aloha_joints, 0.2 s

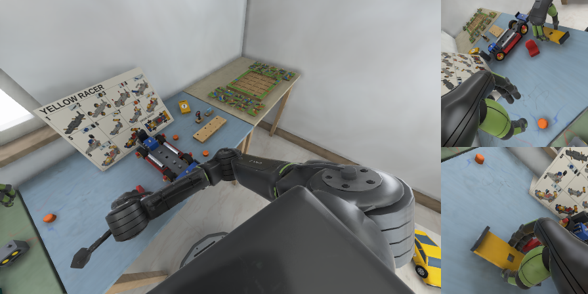R joints 50 0 -84 108 15 -96 74, 349 138 51, 1 2 -100, 95 32 2, 38, tips 14 18 125, 24 70 125, 6 70 125, -10 43 56, -22 42 51. L joints 82 61 -77 61 120 -89 -83, 502 406 179, 0 1 -100, -10 99 1, 34, tips 16 -22 125, 24 -72 126, 6 -72 125, -10 -40 66, -22 -39 60. Torso joints 361. Base. Camera 87 -37 583, 53 -33 -78, -53 -85 0
[1.433, 1.059, -1.337, 1.068, 2.088, -1.560, -1.454, 0.36, 0.016, -0.022, 0.125, 0.024, -0.072, 0.126, 0.006, -0.072, 0.125, -0.010, -0.040, 0.066, -0.022, -0.039, 0.060, 0.874, -0.001, -1.463, 1.876, 0.256, -1.683, 1.289, 0.39, 0.014, 0.018, 0.125, 0.024, 0.070, 0.125, 0.006, 0.070, 0.125, -0.010, 0.043, 0.056, -0.022, 0.042, 0.051, 0.361, 0.000, 0.000, 0.000]

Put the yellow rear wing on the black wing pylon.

[1.434, 1.058, -1.337, 1.067, 2.088, -1.561, -1.453, 0.36, 0.015, -0.022, 0.125, 0.024, -0.071, 0.126, 0.006, -0.072, 0.125, -0.010, -0.040, 0.066, -0.022, -0.039, 0.059, 0.947, 0.014, -1.385, 1.888, 0.346, -1.705, 1.241, 0.23, 0.015, 0.028, 0.123, 0.023, 0.065, 0.125, 0.006, 0.065, 0.124, -0.010, 0.043, 0.056, -0.022, 0.042, 0.051, 0.360, 0.000, 0.000, 0.000]
